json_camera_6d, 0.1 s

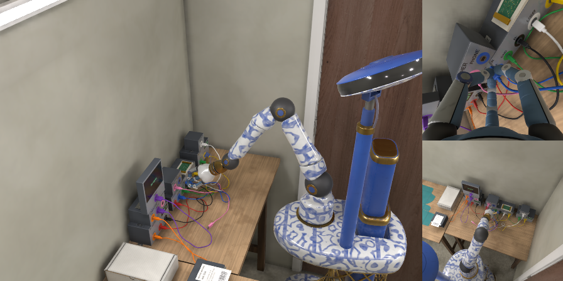R -99 187 2014, -72 39 57, 61 75 26, 4, tips 0 -5 145, 12 4 146, -12 5 146. Base. Camera 2189, -4 -84 -54
{"arm": {"position": [-0.099, 0.187, 2.014], "rotation": [0.322, -0.539, 0.778, 0.613, 0.745, 0.263], "gripper": 0.004, "thumb": [0.000, -0.005, 0.145], "index": [0.012, 0.004, 0.146], "middle": [-0.012, 0.005, 0.146]}, "base": [0.000, 0.000, 0.000]}

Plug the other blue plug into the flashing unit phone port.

{"arm": {"position": [-0.102, 0.186, 2.015], "rotation": [0.318, -0.532, 0.785, 0.608, 0.750, 0.262], "gripper": 0.005, "thumb": [0.000, -0.002, 0.143], "index": [-0.015, -0.001, 0.129], "middle": [0.014, -0.001, 0.130]}, "base": [0.000, 0.000, 0.000]}
